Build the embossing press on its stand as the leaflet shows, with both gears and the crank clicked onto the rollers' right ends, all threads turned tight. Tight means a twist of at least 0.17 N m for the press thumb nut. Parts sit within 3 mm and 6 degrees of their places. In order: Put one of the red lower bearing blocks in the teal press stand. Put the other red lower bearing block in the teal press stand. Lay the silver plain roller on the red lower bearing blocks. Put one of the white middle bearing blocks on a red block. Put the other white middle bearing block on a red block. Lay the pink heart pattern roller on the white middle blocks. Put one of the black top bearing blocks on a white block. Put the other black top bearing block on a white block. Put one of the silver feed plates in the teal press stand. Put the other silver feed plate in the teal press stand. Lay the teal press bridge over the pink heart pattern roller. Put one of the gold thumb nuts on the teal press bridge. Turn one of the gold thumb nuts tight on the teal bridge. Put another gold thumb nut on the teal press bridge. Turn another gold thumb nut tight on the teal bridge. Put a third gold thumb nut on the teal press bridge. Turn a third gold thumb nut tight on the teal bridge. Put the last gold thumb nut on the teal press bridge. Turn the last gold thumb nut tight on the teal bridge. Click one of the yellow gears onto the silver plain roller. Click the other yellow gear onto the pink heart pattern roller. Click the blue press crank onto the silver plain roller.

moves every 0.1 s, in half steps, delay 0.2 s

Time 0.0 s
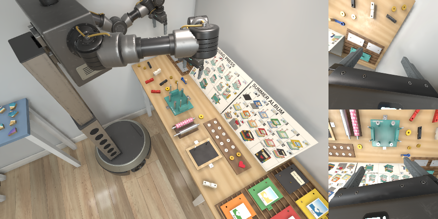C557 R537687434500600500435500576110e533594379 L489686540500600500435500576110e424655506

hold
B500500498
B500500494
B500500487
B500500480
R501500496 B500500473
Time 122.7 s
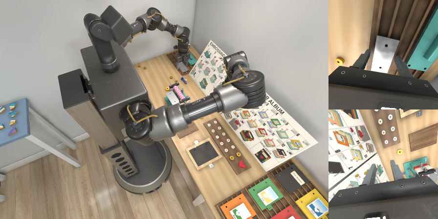C557 R582706395500600500405500468040e568613340 L531753516500600500590500544070e479649513

L500500500500500500460
L500500500500500500490
L500500500500500500490
L500500500500500500490
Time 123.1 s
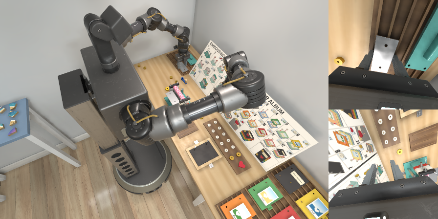C557 R582706395500600500405500468040e568613340 L531752516500600500590500544053e479649512

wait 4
L500484500
L498466499
L497432491e488450514
L491406474e482430517
L482390447
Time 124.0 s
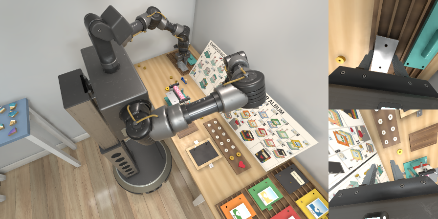C557 R582706396500600500405500468040e568613340 L530746515500600500590500544053e478644514

L473396422
L464416399
L461440390
L465466397e508476491
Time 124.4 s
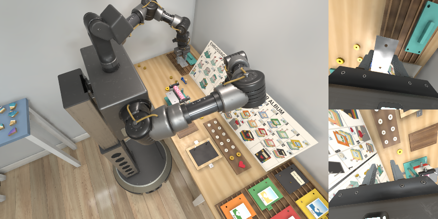C557 R582706395500600500405500468040e568613340 L526725501501600500590499544053e473631517

L472482416
L479492438
L488496461
L493500481
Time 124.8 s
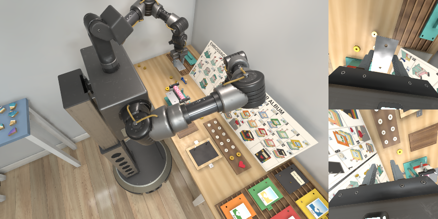C557 R582706395500600500405500468040e568613340 L520721485500600500590500544053e474627516

hold
hold
hold
B500500496
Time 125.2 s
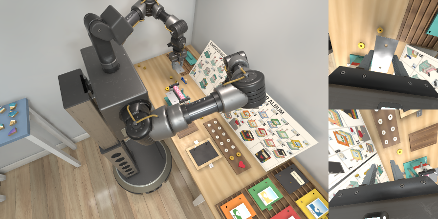C557 R582706395500600500405500468040e568613340 L519721481500600500590500544053e475627515

B500500484
B500500467
R501500496 L502498497 B500500451
R502500492 B500500439
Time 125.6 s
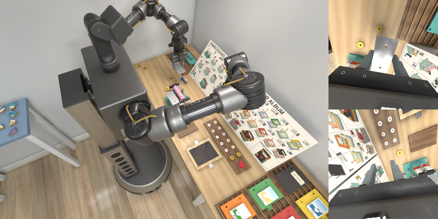C557 R582706390500600500404500472040e567613335 L523721478500600499592500540053e481628514

L503498495 B500500431
L502498496 B500500428
R498500499 B500500430
B500500435
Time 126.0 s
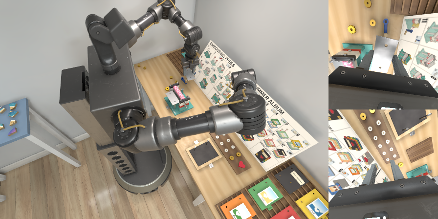C557 R584706361500600500400500491040e558613310 L543721459500600500598500522053e508627502

B500500447
B500500461
R499498504 L499500504 B500500478
hold
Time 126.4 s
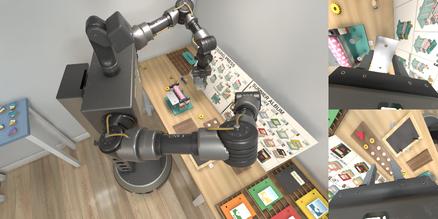C557 R580706337500600500400500507040e547613291 L555720440500600500600500506053e528627489

R500498508 L497500507
hold
hold
hold
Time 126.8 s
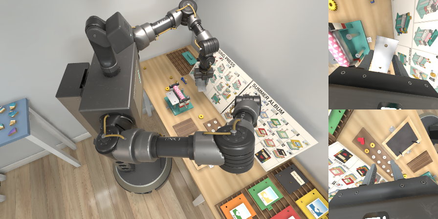C557 R580706336500600500400500508040e546613290 L556721440500600500600500505053e529628488

hold
hold
hold
L488498500500498502500
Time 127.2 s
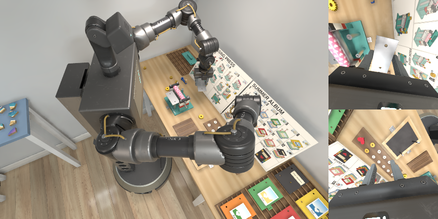C557 R580706336500600500400500508040e546613291 L556720439500600500600500505053e529627488

L472492497497492504500
L447482492496480511500e487476514
L429476491492466521500e482472519
L414486490493458527500e484490519
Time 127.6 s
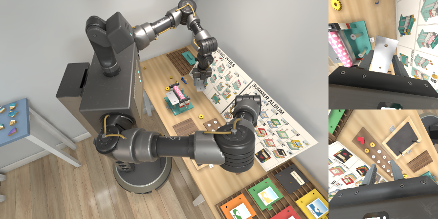C557 R580706336500600500400500508040e546613291 L551719439497600498599503511053e528626490

L415504488492458529500e486516522
L433530487495466526500
L459544490497476518500
L479540492498486510500
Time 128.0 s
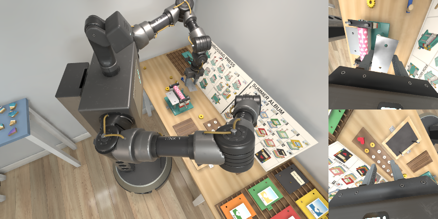C557 R580706336500600500400500508040e546613291 L534721436479597490589523539053e525627494

L491524496
L496512497
hold
L500502500
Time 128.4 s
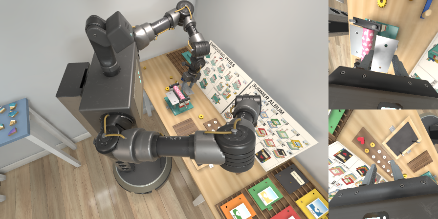C557 R580706336500600500400500508040e546613291 L532726435477597488587526542053e526632494

hold
L500500500
hold
hold
hold
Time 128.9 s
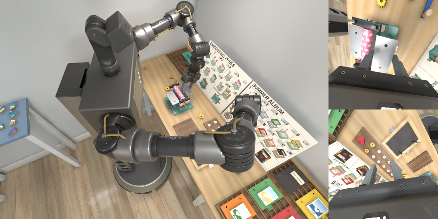C557 R580706336500600500400500508040e546613291 L532726435477597488587526542053e526633494

L498502500
L498508498
L494514497
L493518495
L491522496
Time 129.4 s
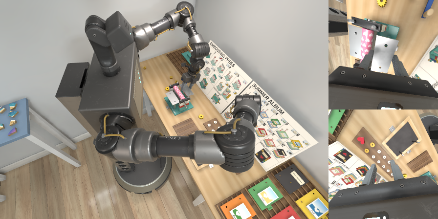C557 R580706336500600500400500508040e546613291 L531728435477597488587526542053e526634494

L493522497
L496518499
L498512500
L500506500
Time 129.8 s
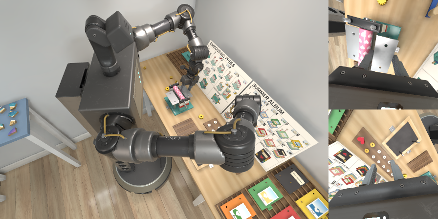C557 R580706336500600500400500508040e546613291 L530732434477597488587526542053e526637493

L500502500
L500502500
hold
hold
L502502500500500500510
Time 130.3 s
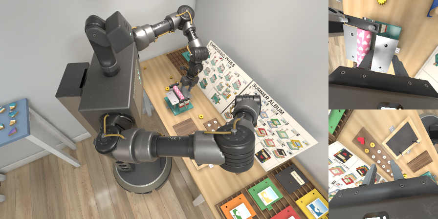C557 R580706336500600500400500508040e546613291 L530733434477597488587526542053e527638493

L502502500500500500505
hold
L500500500
hold
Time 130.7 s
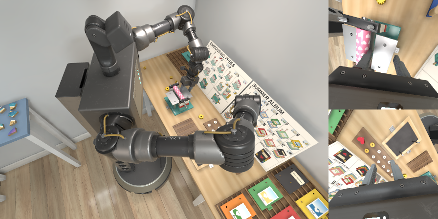C557 R580706336500600500400500508040e546613291 L530733435477597488587526542058e527638493

hold
hold
hold
hold
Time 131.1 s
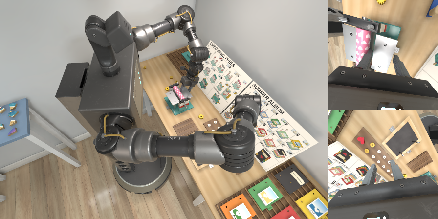C557 R580706336500600500400500508040e546613291 L530733434477597488587526542058e527638493

hold
L502486502
L506470503
L511452506
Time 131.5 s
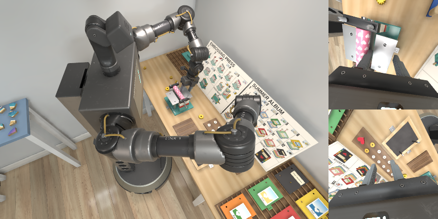C557 R580706336500600500400500508040e546613291 L531732435477597488587526542058e526637493

L515442509e491456506
L516448523500498500500e483458515
L512464543502494500528e475470526
L512482576506482499500e462482542
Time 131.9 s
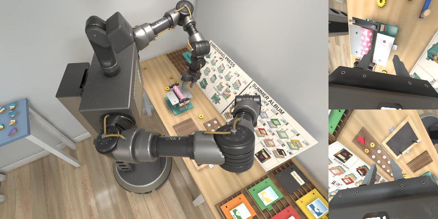C557 R580707336500600500400500508040e546614290 L533722437477597488587526543058e524630495

L515496605511466498500
L516504623514450499500
L515506627517440497500
L514508629517434497500
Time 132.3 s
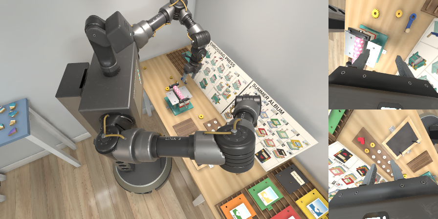C557 R580706336500600500400500508040e546613291 L536720456480597490575522562086e514628506

L515510627517434495500
L517514627515434495500e442506540
L515514627515434495500
L516516629513434494500
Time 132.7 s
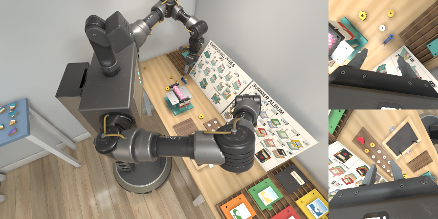C557 R580706336500600500400500508040e546613290 L539722483487599493539512591086e501630516

L516518629511434494500
L515522627512434492500
L515524627512434492500
L516526621510438492500e486514508
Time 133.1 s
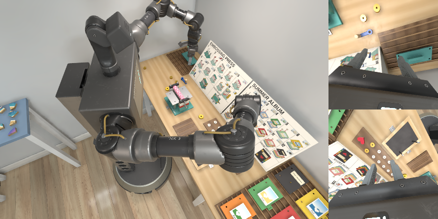C557 R580706336500600500400500508040e546613290 L542726509493600496493504600086e492633521

L513528612508446491500e498510500
L512530596505460493500e507516497
L510530575503476496500
L508528544502490498500
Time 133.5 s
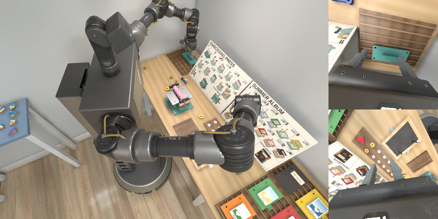C557 R580706336500600500400500508040e546613290 L544732534499600499454500589086e491636522

L506522522502496498500
L503512507
hold
hold
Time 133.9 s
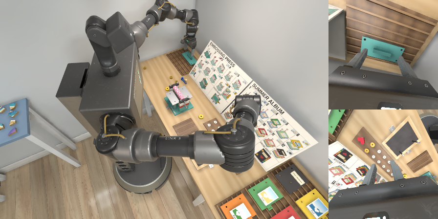C557 R580706336500600500400500508040e546613290 L545736539499600500451500587086e493639521

hold
L500500500
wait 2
L502508500500502500500
L506520503500504500500
